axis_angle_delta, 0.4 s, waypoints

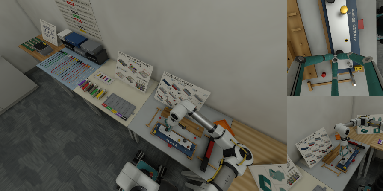R 442 16 106, 0 0 -100, -76 65 0, 10, tips 0 -11 200, 10 6 199, -11 5 200. Base. Camera 93 32 1044, 45 29 -85, 54 -84 0

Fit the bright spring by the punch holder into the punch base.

position: -3.9 -3.0 -1.4; rotation: -0.01 0.02 -1.00 17.6; gripper: 0.0; thumb: 0.0 0.6 -0.2; index: -0.7 -0.5 -0.3; middle: 0.8 -0.5 -0.4
base: 0.0 0.0 0.0
